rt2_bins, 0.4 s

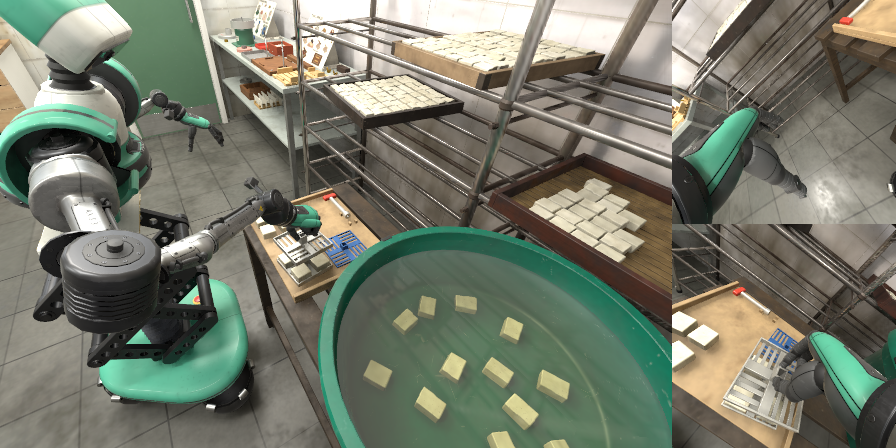R 457 -222 801, 0 16 -99, 97 23 3, 6, tips 16 32 124, 15 61 126, 6 45 63, -10 43 56, -22 42 51. L 289 404 813, 0 0 -100, -100 0 0, 96, tips 15 12 123, 21 -106 124, 4 -106 125, -13 -107 122, -28 -104 102. Base. Camera 271 -834 1390, 32 68 -66, 91 -42 0

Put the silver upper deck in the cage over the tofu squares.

0 127 128 124 128 128 128 255 128 128 128 128 128 128 128 128 128 128 128 128 128 128 128 128 128 128 128 128 128 0 128 128 128 128 128 128 128 128 128 128 128 128 128 128 128 128 128 128
